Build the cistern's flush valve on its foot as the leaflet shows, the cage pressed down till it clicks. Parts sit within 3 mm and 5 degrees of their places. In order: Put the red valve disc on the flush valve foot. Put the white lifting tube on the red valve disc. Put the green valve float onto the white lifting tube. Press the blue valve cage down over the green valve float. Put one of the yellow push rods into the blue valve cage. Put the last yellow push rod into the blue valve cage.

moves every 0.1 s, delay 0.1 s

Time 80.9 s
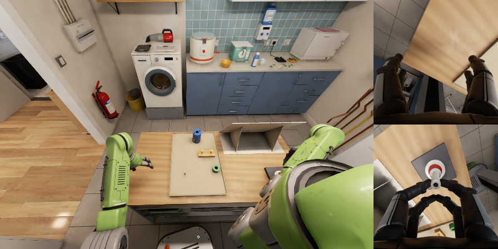C547 R631667328500600498460498408011t519487646i518514646m482505645r482495645e573618281 L434670323500600500584500555126t518574647i518426647m482426647r482574647e444623248

hold
R499500499
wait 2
Rt500512495i500483493m500485492r500515492
Rt500499500i500499500m500499500r500501500
Ri500501500m500501500r500499500
Rt500499500i500501500m500501500r500499500
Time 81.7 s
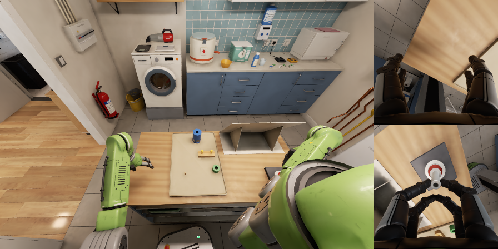C547 R632668328500600498460498408014t519485646i518515647m482506646r482494646e573619281 L434670323500600500584500555126t518574647i518426647m482426647r482574647e445623248

Rt500499499i500501499m500501499r500499499
Rt500498500i500502500m500502500r500498500
Rt500490500i500509500m500513500r500487500
Rt500485501i500514501m500520501r500481501
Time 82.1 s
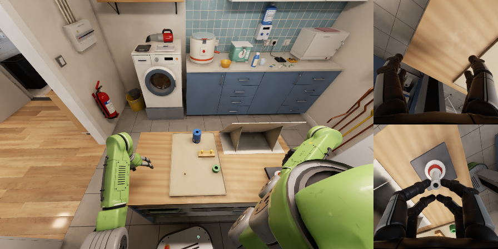C547 R631668328500600498460498408018t519483646i518518646m482508646r482491646e573619280 L434670323500600500584500555126t518574647i518426647m482426647r482574647e444623248

Rt500485500i500515500m500521500r500479500
Rt500492500i500508500m500514500r500486500
Rt500498500
hold
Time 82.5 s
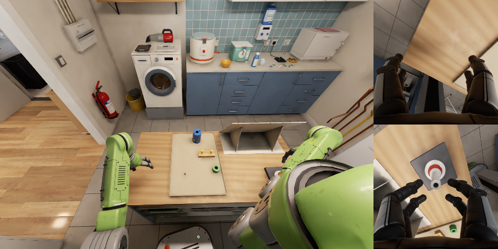C547 R632668328500600498460498408049t519467646i518532647m482530646r482470646e573619280 L434670323500600500584500555126t518574647i518426647m482426647r482574647e445623248

R500494499
R500484499m500501500
R494476501
R483472504
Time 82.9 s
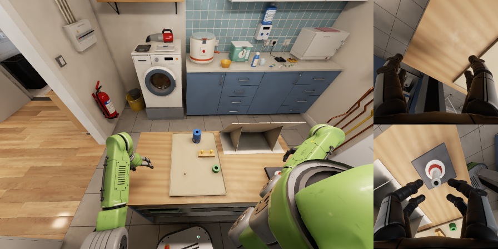C547 R632664328500600498460498408048t519468646i518532647m482532646r482468646e573618281 L434670323500600500584500555126t518574647i518426647m482426647r482574647e444623248

R470480508
R459496512
R452509515
R450514515
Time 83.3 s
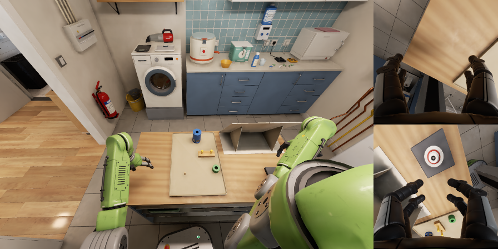C547 R619659332501600498460498408048t519468646i518532647m482532646r482468646e568615280 L434670323500600500584500555126t518574647i518426647m482426647r482574647e445623248

R450514515501500500500
R450515515
R450514514
R450513513
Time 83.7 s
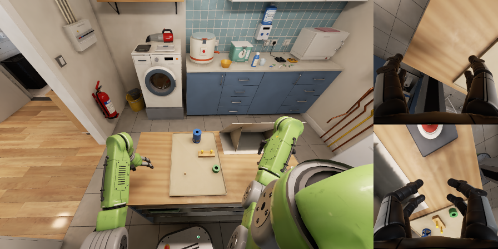C547 R598665339501600498460499408048t519468646i518532647m482532646r482468646e558622277 L434670323500600500584500555126t518574647i518426647m482426647r482574647e445623248

R449514511
R449514510501500501500
R449514507
R449514503
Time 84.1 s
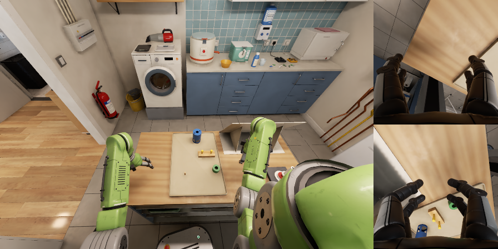C547 R578671344501600499460499408048t519468646i518532647m482532646r482468646e551627275 L434670323500600500584500555126t518574647i518426647m482426647r482574647e445623248

R448514497
R449513492501500501500
R451513488
R455512486
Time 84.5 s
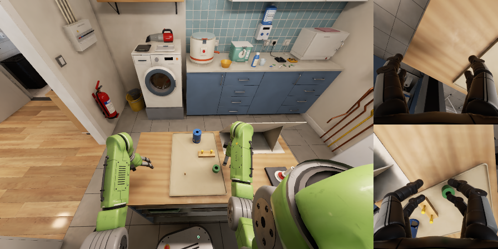C547 R557677343501600500460500408048t519468646i518532647m482532646r482468646e545632270 L434670323500600500584500555126t518574647i518426647m482426647r482574647e445623248

R465513488
R479515492
R491513496
hold
